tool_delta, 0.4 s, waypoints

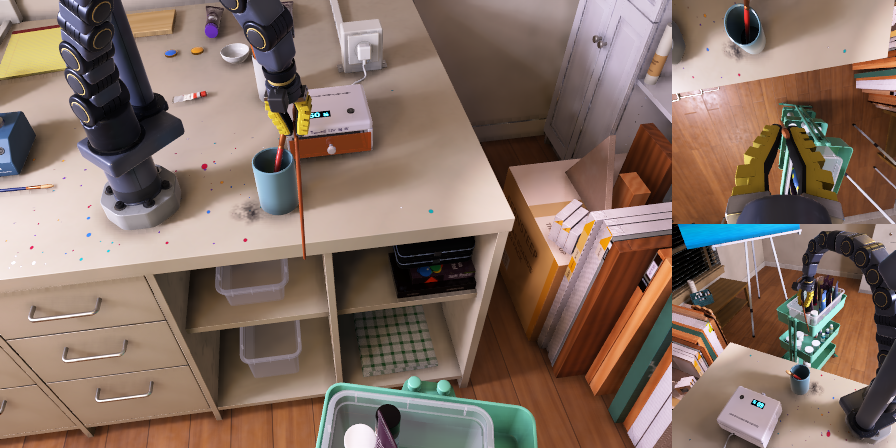R -89 501 679, 7 99 15, 99 -5 -15, 2. Camera 1611, -4 73 68, 100 5 0

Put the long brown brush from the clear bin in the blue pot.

R567427467507542489498
